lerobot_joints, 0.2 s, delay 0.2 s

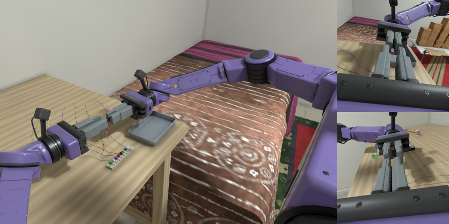R joints 87 29 72 70 37 -62 81, 602 26 103, 0 100 0, 100 0 0, 7. L joints 65 40 108 71 144 72 -117, 604 68 105, 0 -100 0, -100 0 0, 16. Torso joints 627. Camera 150 371 486, 50 -67 -54, -78 -62 5
{"right_j1.pos": 86.5, "right_j2.pos": 29.3, "right_j3.pos": 71.6, "right_j4.pos": 69.8, "right_j5.pos": 36.7, "right_j6.pos": -61.5, "right_j7.pos": 80.6, "right_grip.pos": 7, "left_j1.pos": 64.6, "left_j2.pos": 39.9, "left_j3.pos": 108.0, "left_j4.pos": 70.7, "left_j5.pos": 144.1, "left_j6.pos": 72.3, "left_j7.pos": -116.6, "left_grip.pos": 17, "t1.pos": 627.2}

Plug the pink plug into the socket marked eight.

{"right_j1.pos": 86.6, "right_j2.pos": 29.3, "right_j3.pos": 71.5, "right_j4.pos": 69.9, "right_j5.pos": 36.7, "right_j6.pos": -61.5, "right_j7.pos": 80.6, "right_grip.pos": 4, "left_j1.pos": 64.5, "left_j2.pos": 39.2, "left_j3.pos": 108.0, "left_j4.pos": 71.2, "left_j5.pos": 144.3, "left_j6.pos": 70.9, "left_j7.pos": -115.8, "left_grip.pos": 16, "t1.pos": 627.2}
